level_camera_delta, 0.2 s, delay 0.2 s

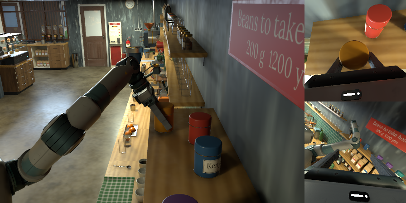R -543 296 565, 84 17 51, 54 -36 -76, 128. L 53 437 999, 56 83 2, 3 1 -100, 76. Camera 476, 0 33 94, 100 1 0

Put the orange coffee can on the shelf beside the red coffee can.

R500500500500500500500 L496508495500500501490
